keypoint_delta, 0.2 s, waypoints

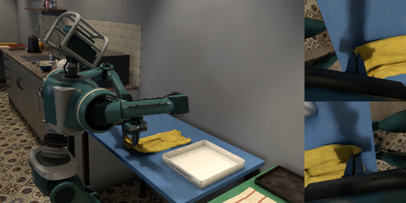R -56 643 1255, 0 100 1, -81 1 -59, 4. L -119 643 1350, 0 100 0, 97 0 23, 4. Base. Camera 1507, 2 31 95, 100 -5 0

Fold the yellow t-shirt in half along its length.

R499485499492501493499499498 L499485497490501497499500499 B500500500
